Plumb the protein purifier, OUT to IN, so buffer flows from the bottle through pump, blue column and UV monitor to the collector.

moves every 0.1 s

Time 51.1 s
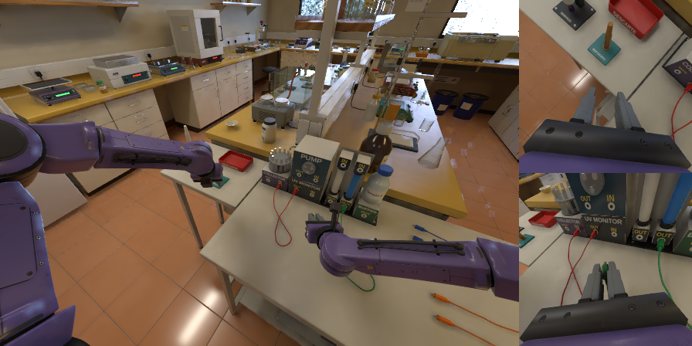C541 R545640350505550587600500494013e610572266 L455630380498588548600500505036e413539295

R501508557500537499500
R502511557500535500500
R503516550500528500500
R504519540500521501500
R505520528500512500500
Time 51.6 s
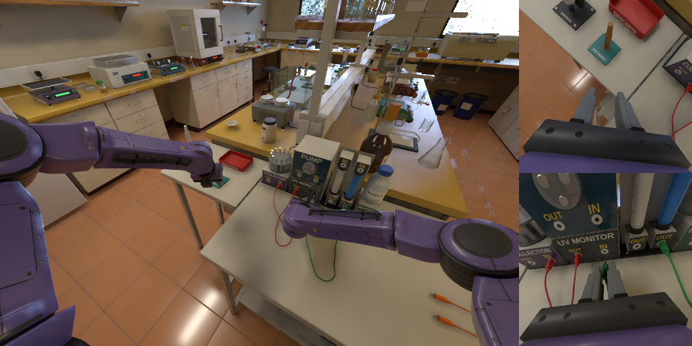C541 R547645371540550577589500454013e585578282 L456630380498588548600500505036e414539295

R505518519
R504513510500502500500
hold
hold
hold
hold
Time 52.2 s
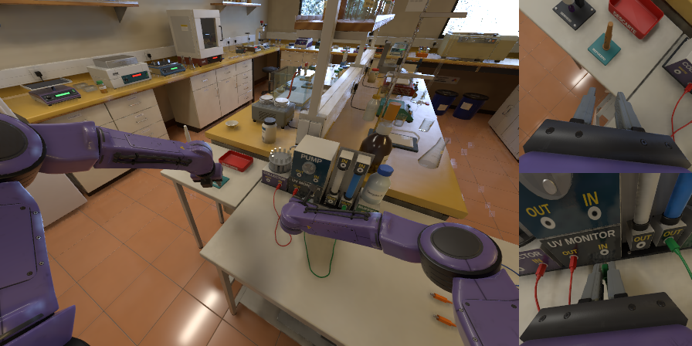C541 R548649375543550575587500451013e580583284 L455630380498588548600500505036e413539295

R504499506
R507499511
R508499513
R506500511
R505500509
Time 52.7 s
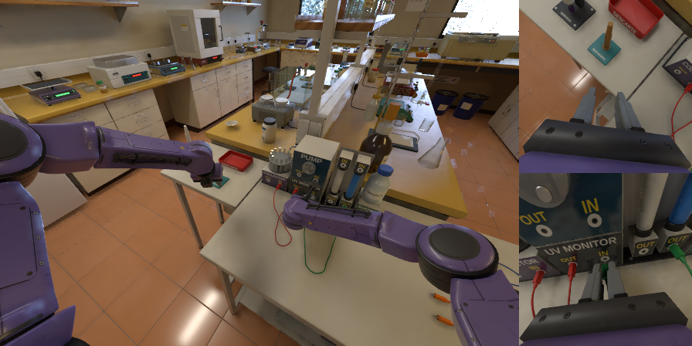C541 R550649379543550575587500451013e580584284 L455630380498588548600500505036e413539295

R505500507
R505500507
R505500508
R505500509
R505500509
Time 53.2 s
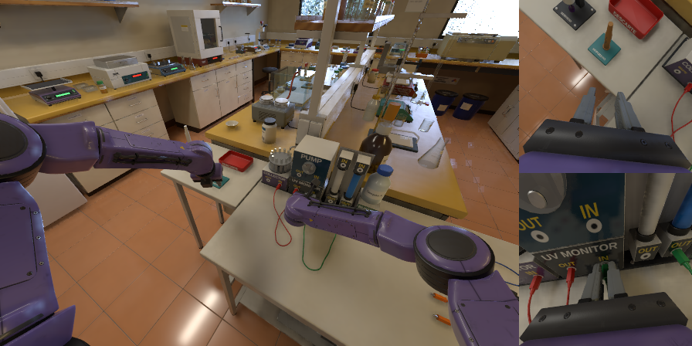C540 R552649382543551575587500451013e580585285 L456629380498588548600500505036e414540296

R505500510501500500500
R506500511
R506500511
R504500508
R502500504
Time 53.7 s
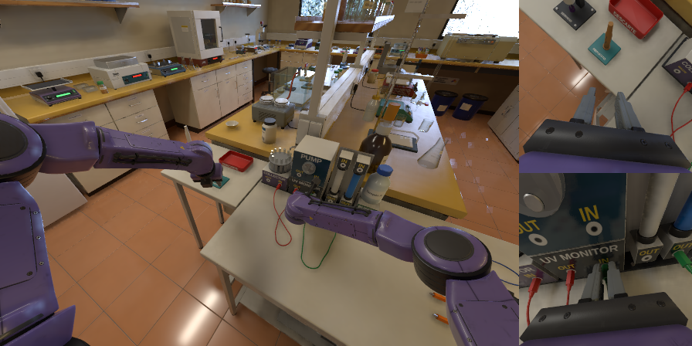C540 R553649383543551575587500450013e579586285 L456629380498588548600500505036e414540296

R500500501
R499500499
R499500498
hold
hold
hold
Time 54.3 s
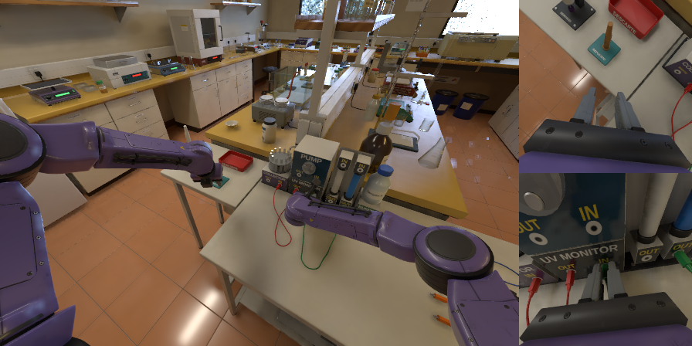C541 R552649382543550576587500451013e580586284 L455630380498588548600500505036e413539295

R499499498500500500515
hold
R499499499
hold
R499499499500500500508
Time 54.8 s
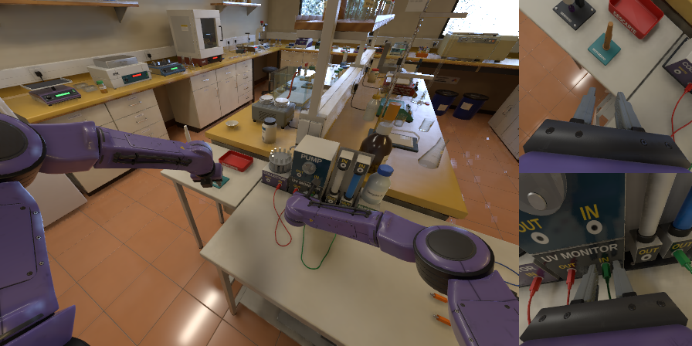C541 R552649382543550576587500451028e580585284 L455630380498588548600500505036e413539295

R495492491
R491484481
R495476471500496500500
R506473465500492500500
R526477463500486500500
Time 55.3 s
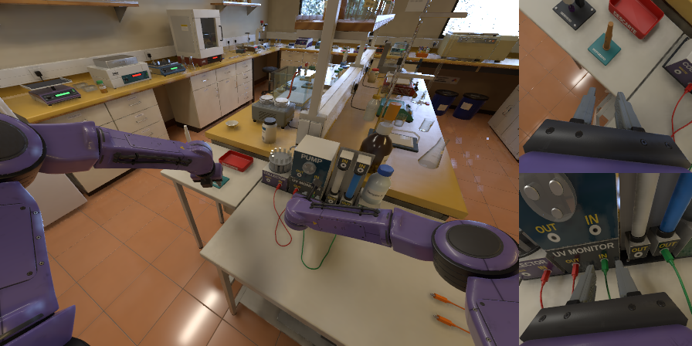C541 R551642374540549577589500454036e586578282 L456630380498588548600500505036e414539295

R543483463500481500500
R555490465499477500500
R560494467499475500500
R560498469499475500500
R559499472500475500500
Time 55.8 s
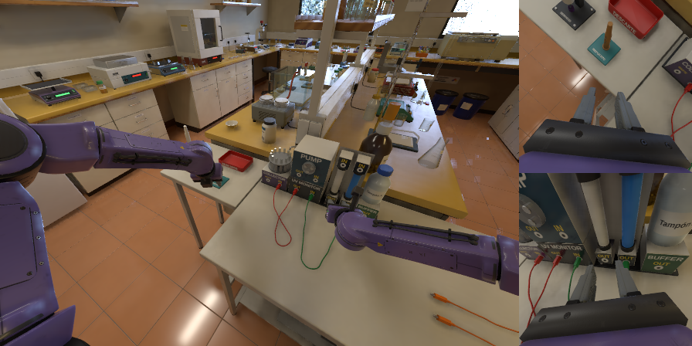C541 R571638360515550585599500483036e616573260 L455630380498588548600500505036e413539295

R557501474500476500500
R555501476500477501500
R553502478500479501500
R551502480500480501500
R548502482500480500500
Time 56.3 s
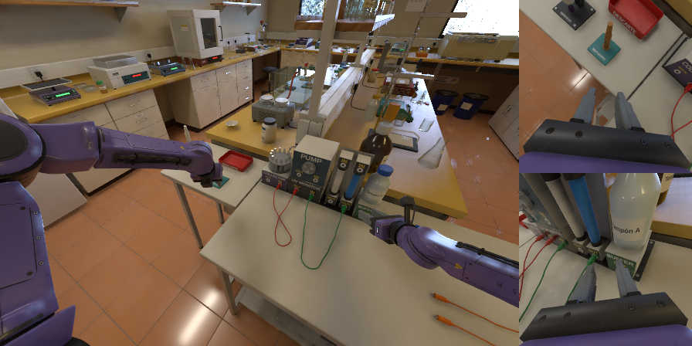C541 R594638350487550585599500515036e630575233 L455630380498588548600500505036e413539295

R547502484501481500500
R547502484501481500500
R547502484500481500500e497483500
R548503484500481500500e497490504
R548505483499481500500
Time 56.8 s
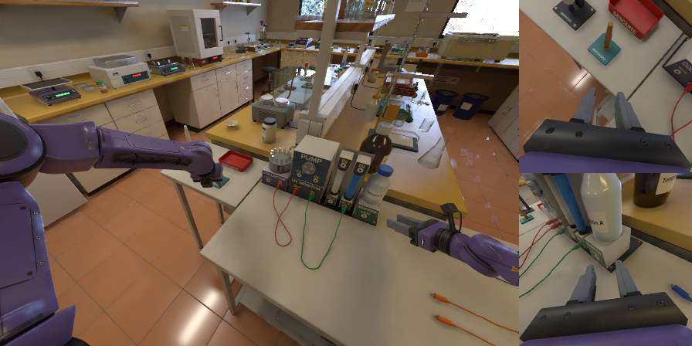C541 R613639344465549579591500541036e629567229 L455630380498588548600500505036e413539295

R548506483499480500500
R547506484499480500500
R546506485500481500500
R544508486500482500500
R541508487500483500500
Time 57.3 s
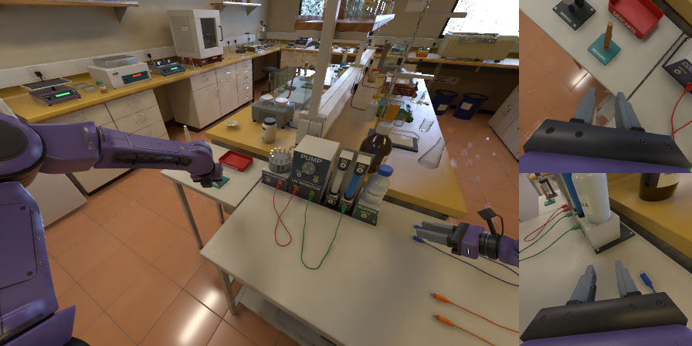C541 R633642337445550567577501564036e628572237 L455630380498588548600500505036e413539295

R537509488500485500500
R530509491500488500500
R521509493500491499500
R512508496501494499500
R507508497
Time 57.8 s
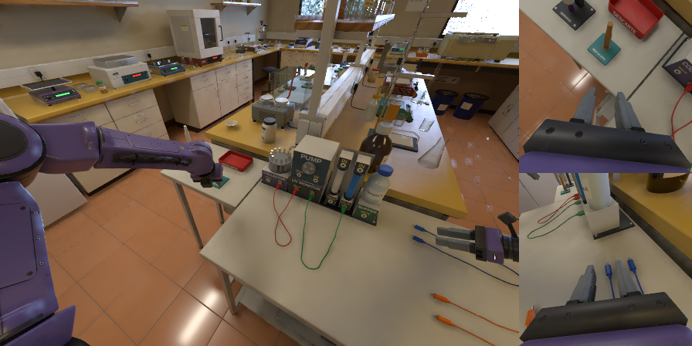C541 R645646334434550556565501576036e623588250 L455630380498588548600500505036e413539295

R503506498
hold
hold
hold
R494502505
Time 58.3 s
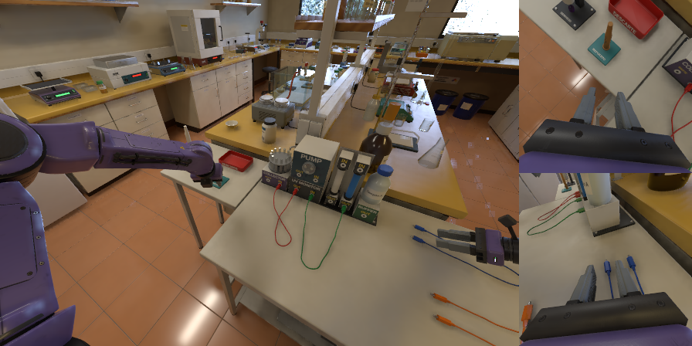C541 R646647333434550556564500576036e622591251 L455630380498588548600500505036e413539295

R489505509499501500500
R483512514499502500500
R482519515500503500500
R485522512500503500500
R491521507
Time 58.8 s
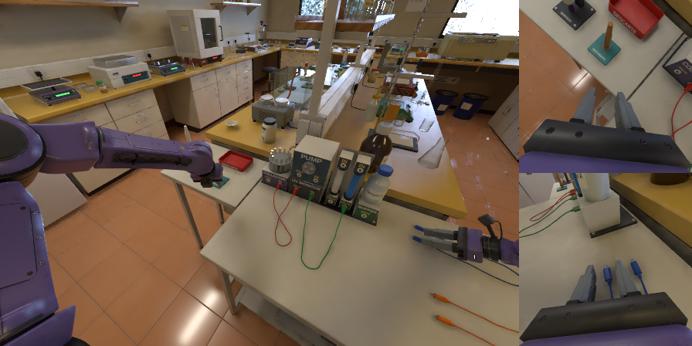C541 R639653338435550557567500575036e621591252 L455630380498588548600500505036e413539295

R496517503
R499512501
hold
hold
hold
hold
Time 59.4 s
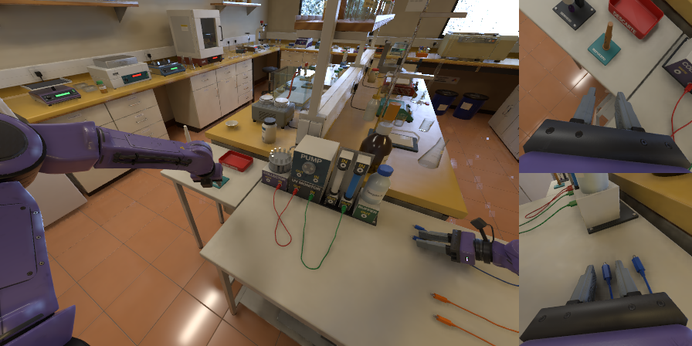C541 R639657339436550558567500574036e620594254 L455630380498588548600500505036e413539295

R500500500500500500464
hold
hold
hold
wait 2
R499491500500501500500
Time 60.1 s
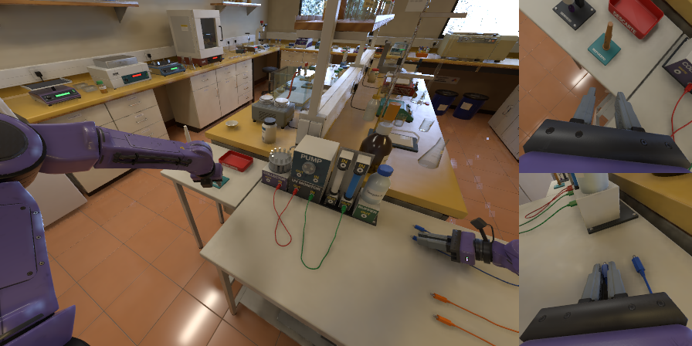C541 R639657339436550558567500574013e620594254 L455630380498588548600500505036e413539295

R497482500500503500500
R493475500500507500500
R487475499500510500500
R481478499500514500500
R477483499500517500500
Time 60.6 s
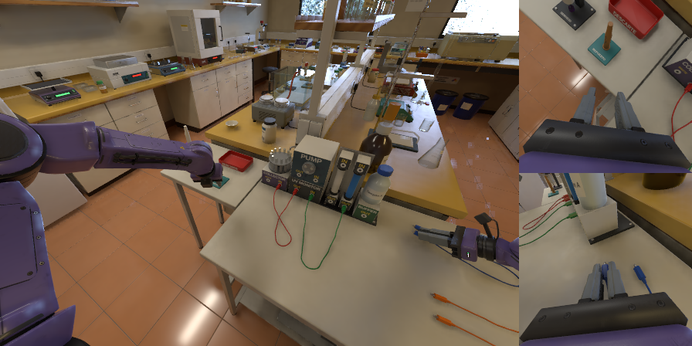C541 R636649339442550564575500567013e626579244 L455630380498588548600500505036e413539295

R473487500500520500500
R471489500500521500500
R471491501500522500500
R471493501500522500500
R471495501500522500500
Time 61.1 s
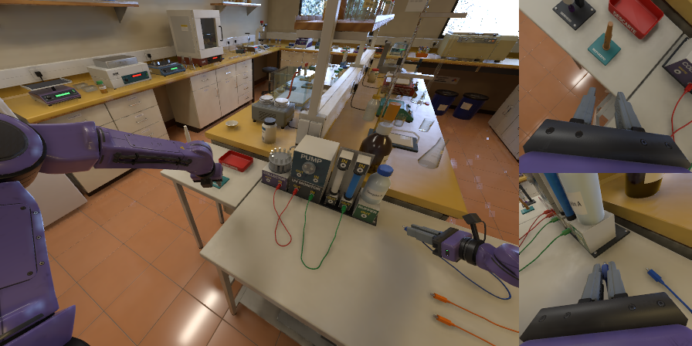C541 R624644340464550579591500542013e630569229 L455630380498588548600500505036e413539295

R471496502500521500500
R472497502499520500500
R474497502499519500500
R476498502499519500500
R478498502500520500500
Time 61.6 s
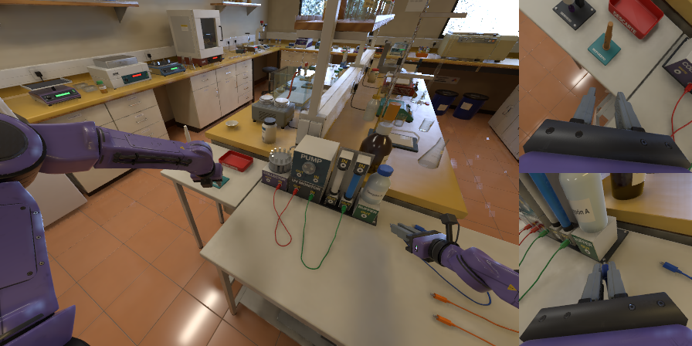C541 R612643341487551585599500515013e632577220 L455630380498588548600500505036e413539295

R478498503500522500500
R476498505501523500500
R472499507501524500500
R471501508501524500500
R471504509501525500500
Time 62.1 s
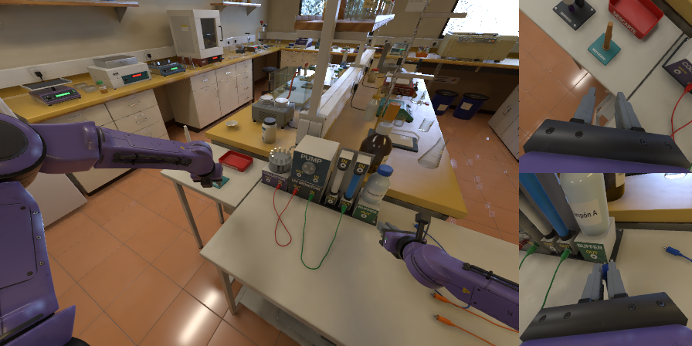C541 R602643343515550585598500483013e631582229 L455630380498588548600500505036e413539295

R472507510500525500500
R475512512500524500500
R480516514500521499500
R488518513500514499500
R495516511500508500500
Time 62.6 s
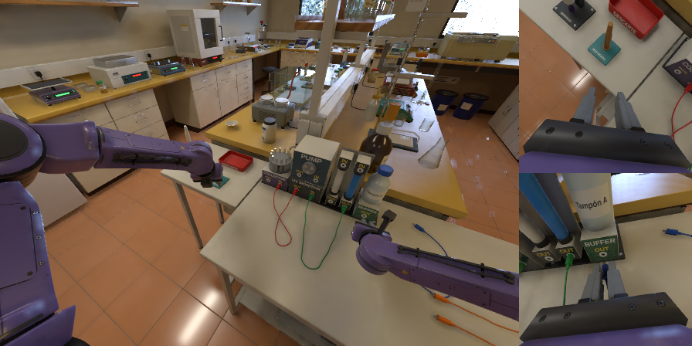C541 R593648348541550577588500453013e622582252 L456630380498588548600500505036e413539295

R500511506
hold
R501502501
hold
hold
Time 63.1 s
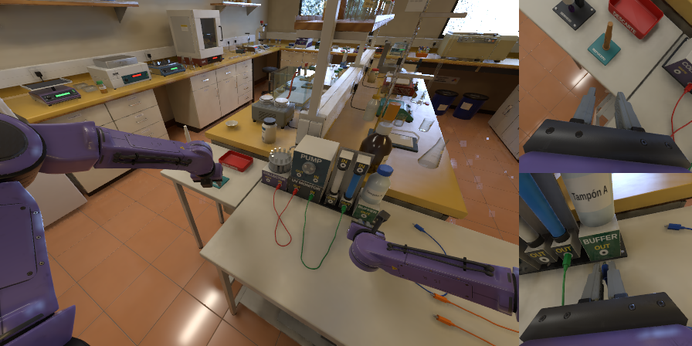C541 R593651350543550575587500451013e620583255 L455630380498588548600500505036e413539295

hold
R504499505500502500500
R507499510500504499500
R507499513
R506499511
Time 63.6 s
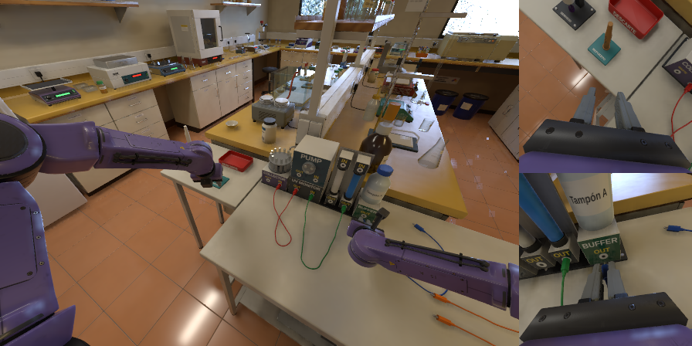C541 R594651352545550574586500448013e619583257 L455630380498588548600500505036e413539295

R505500509
R505500507
R504500507
R505499508
R505500509
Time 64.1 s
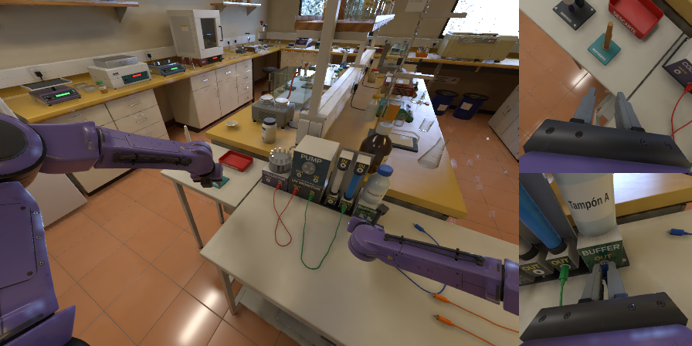C541 R596651356545550574585499448013e618584258 L455630380498588548600500505036e413539295

R506500509
R506500510
R507500511
R507500510
hold
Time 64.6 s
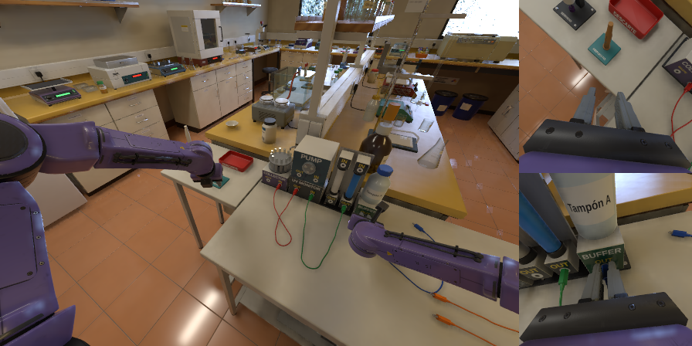C540 R597651358545551573585499448013e618584259 L456629380498588548600500505036e414540296

R503499504
R501499500
R500499498
R499499497
hold
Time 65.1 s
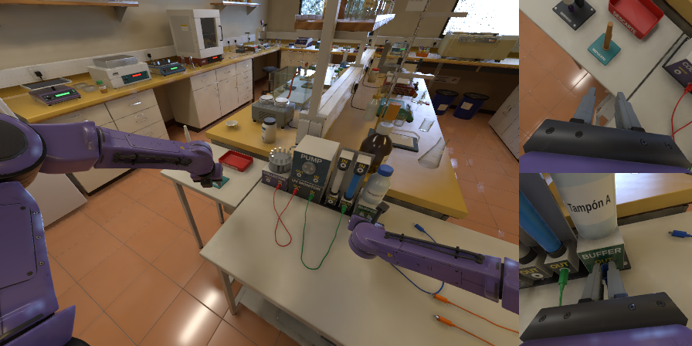C541 R597651357545550574585499448013e618584258 L455630380498588548600500505036e413539295

hold
hold
R499499498500501500515
hold
hold
hold
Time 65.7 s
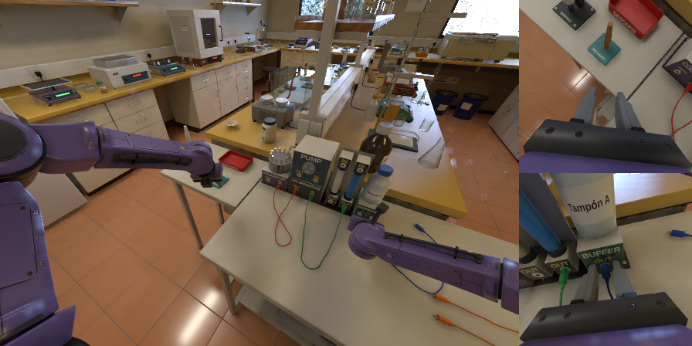C541 R596651356546550574585500447028e618584258 L455630380498588548600500505036e413539295

R497496495500500500508
R492489486
R485480474
R480473463499499501500
R478467455496498502500
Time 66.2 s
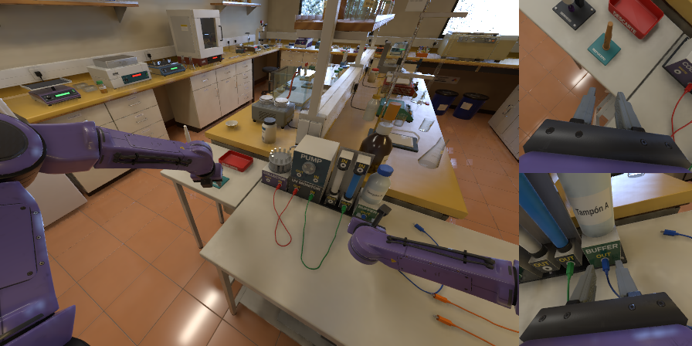C541 R593646349546550574585500448036e620580255 L455630380498588548600500505036e413539295

R480463448491496505500
R488463449485493508500
R499467456480490510500
R510474467478487511500
R518481477476485511500
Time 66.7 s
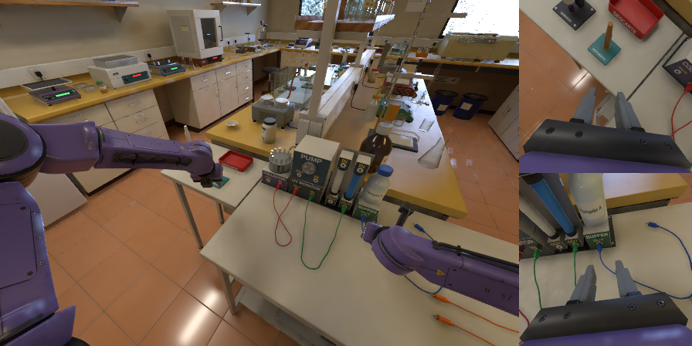C540 R589632331533568566590499457036e628573237 L455630380498588548600500505036e413540295

R526485485476483510500
R536488491476480508500
R547492495480476506500
R558498500485471504500
R566504504495469502500
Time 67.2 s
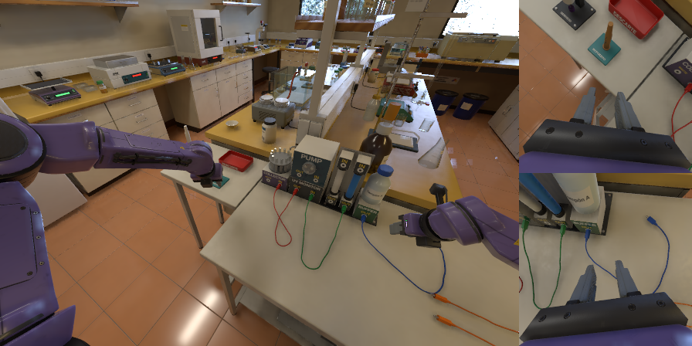C541 R605628327508588546599499486036e632574223 L456630380498588548600500505036e413539295

R570510508505469501500
R567515511514472502500
R560516512520476503500
R550516512522480504500
R541515511522485504500
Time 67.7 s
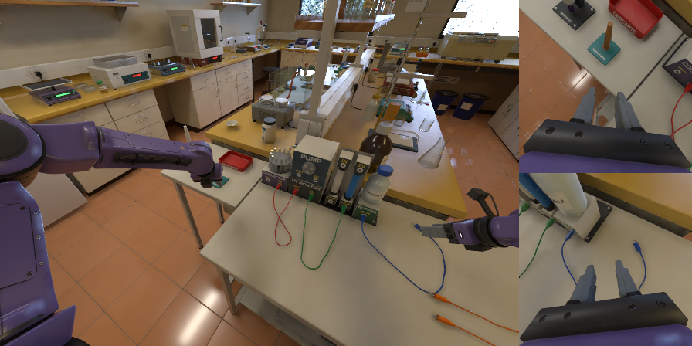C541 R630633331484579559597501524036e632580215 L455630380498588548600500505036e413539295

R534515511520488504500
R529514511518491505500
R526514513516492505500
R526516515516493506500
R525518517515493505500
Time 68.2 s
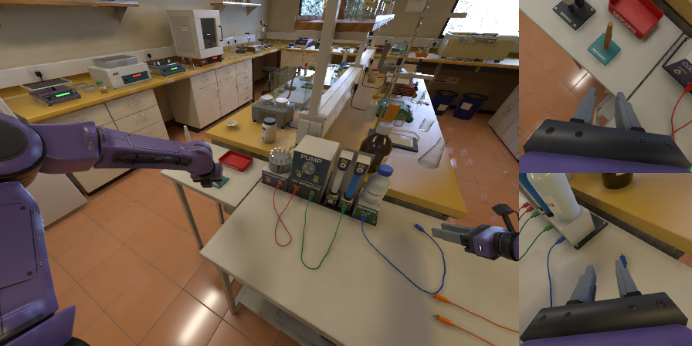C541 R643639336469561573592500538036e632583220 L455630380498588548600500505036e413539295

R523520519512495504500
R519518519509496503500e492521533
R513515517e492520528
R508511511
R503506506
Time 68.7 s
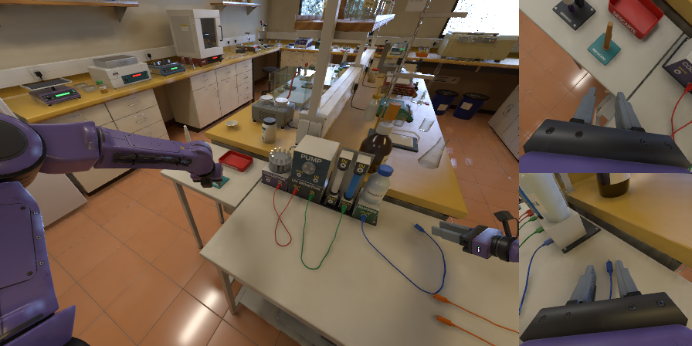C541 R651646342462551578590500544036e630591232 L455630380498588548600500505036e413539295

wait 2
R500500500
hold
R500500501
R497502506
R494505513500501500500e496508509
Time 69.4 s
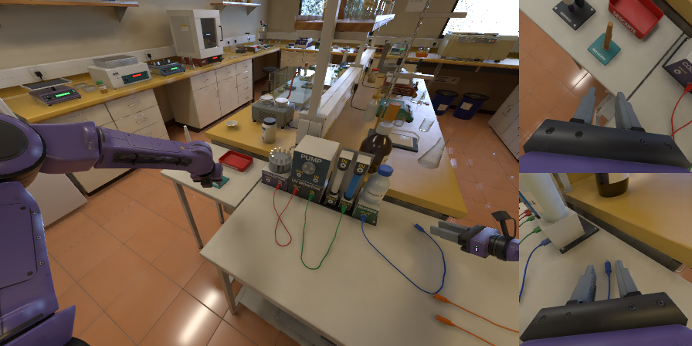C541 R651647344463551578590500543036e629592234 L455630380498588548600500505036e413539295

R491513519e493516516
R491520521e489521519
R493523516500501501500e489522517
R496522510
R498517504
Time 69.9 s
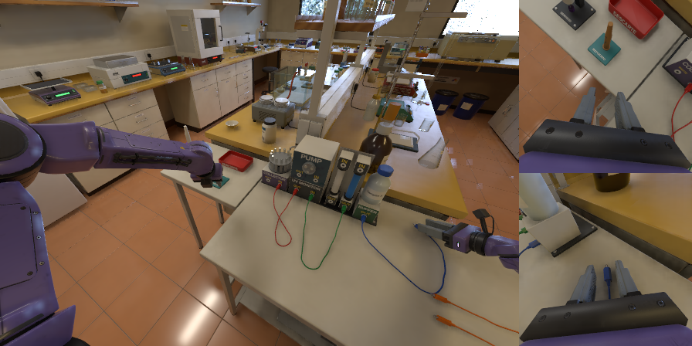C541 R648654350463550578591500543036e626599240 L455630380498588548600500505036e413539295

R499512501
hold
hold
hold
R500500500500500500464
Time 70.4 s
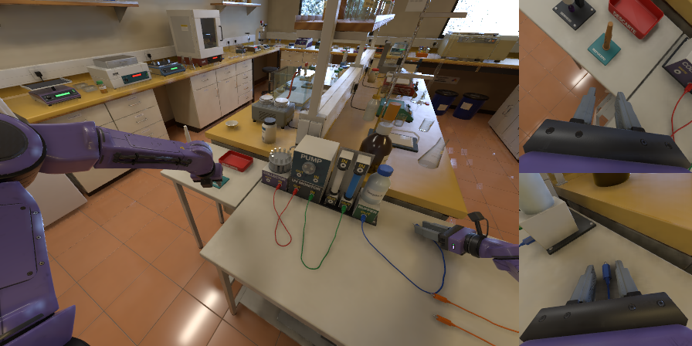C541 R648657351463550578591500542036e625601242 L455630380498588548600500505036e413539295

hold
hold
hold
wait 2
R497488495
R493476490
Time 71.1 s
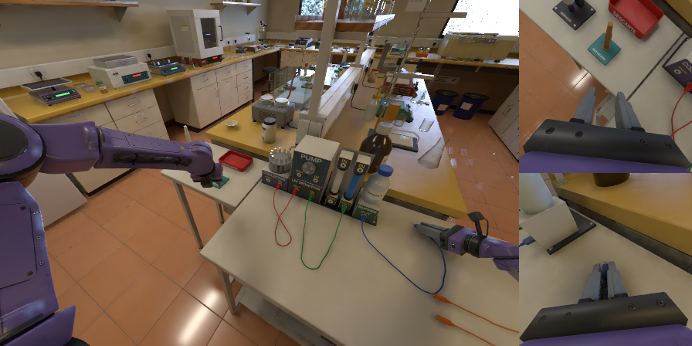C541 R647657351463550578591500542013e625600241 L455630380498588548600500505036e413539295

R486459483497502498500
R477450479494503497500
R470448480491504496500
R465454483488505496500
R463462488486506495500
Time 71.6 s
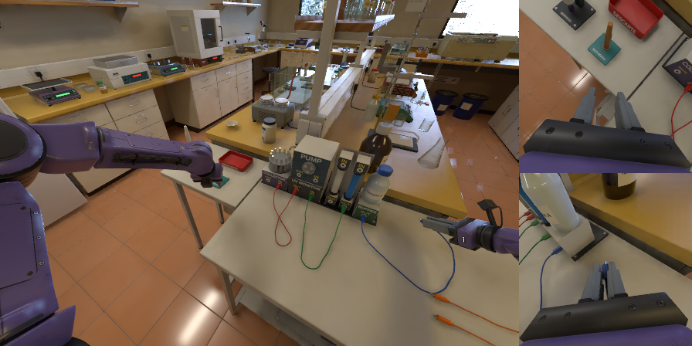C540 R639639344469558575592500538013e632588224 L455630380498588548600500505036e413540295

R462468491485507495500
R458471493483509494500
R453472494481510494500
R445473496480513494500
R441474498480515495500
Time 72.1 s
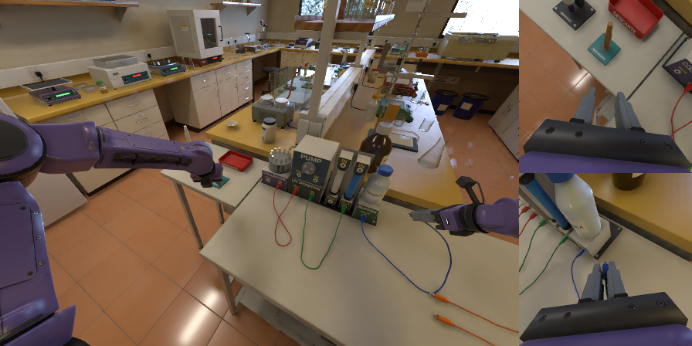C541 R620626341483577562596501526013e632580223 L455630380498588548600500505036e413539295

R436477500482516496500
R435480501484517497500
R432483503487517498500
R431486505491518499500e481480546
R429489506496518500500
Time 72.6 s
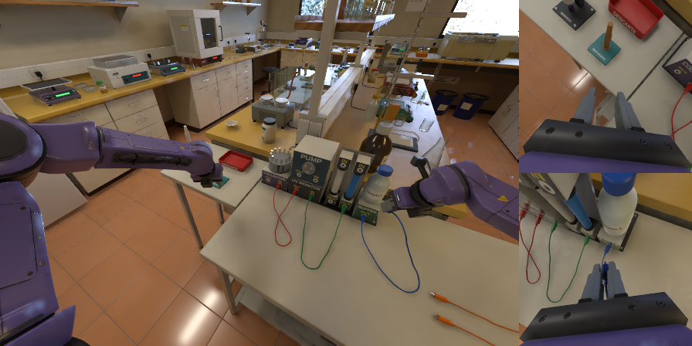C541 R593618341499589545600500503013e627570239 L455630380498588548600500505036e413539295

R429493508501519500500
R429496510506519499500
R430498513511519498500
R432502517517518497500
R434505520522518495500
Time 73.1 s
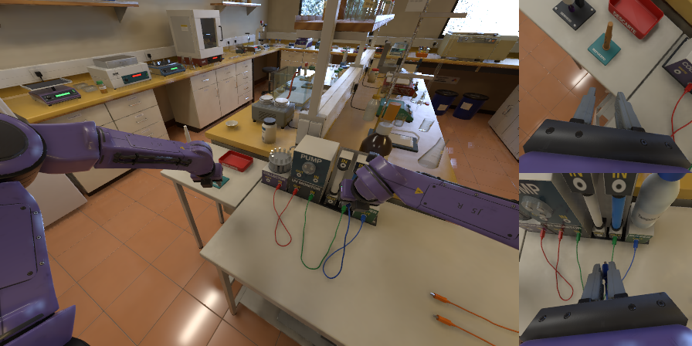C541 R564617346514585551597499476013e615564258 L455630380498588548600500505036e413539295

R440510526526518493500
R448513531528517490500
R463518542527514489500
R478522551524512489500
R495522552518508492500
